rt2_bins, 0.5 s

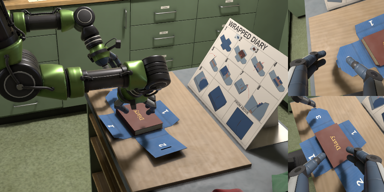R 492 -73 93, 25 49 -83, 96 -27 13, 52, tips 0 -35 146, 12 33 147, -12 35 147. L 483 162 86, 55 2 -83, -23 -96 -17, 50, tips 0 34 145, 12 -33 146, -12 -33 146. Base. Camera 214 -1104 799, 24 82 -52, 96 -26 3

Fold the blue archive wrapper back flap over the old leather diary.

0 99 114 127 122 122 59 213 128 138 125 128 119 126 128 119 126 128 128 128 128 128 128 154 128 128 128 128 128 128 128 128 128 128 128 128
